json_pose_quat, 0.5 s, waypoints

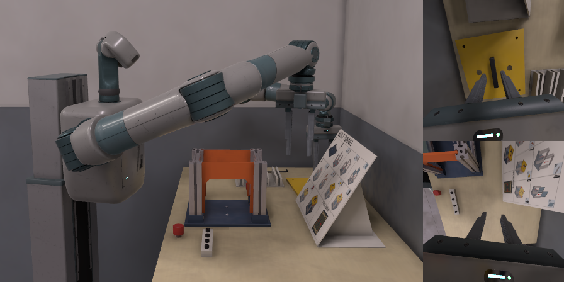R 644 -98 278, 0 0 -100, 100 1 0, 42. L 704 510 82, 0 0 -100, -96 -28 0, 42. Base. Camera 720 -1487 580, -22 96 -20, 97 22 0
{"right": {"position": [0.644, -0.098, 0.278], "rotation": [0.001, -0.704, -0.710, 0.002], "gripper": 0.042}, "left": {"position": [0.704, 0.510, 0.082], "rotation": [0.000, -0.799, 0.602, 0.000], "gripper": 0.042}, "base": [0.000, 0.000, 0.000]}

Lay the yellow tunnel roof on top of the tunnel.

{"left": {"position": [0.701, 0.509, 0.033], "rotation": [-0.001, -0.801, 0.598, 0.001]}}
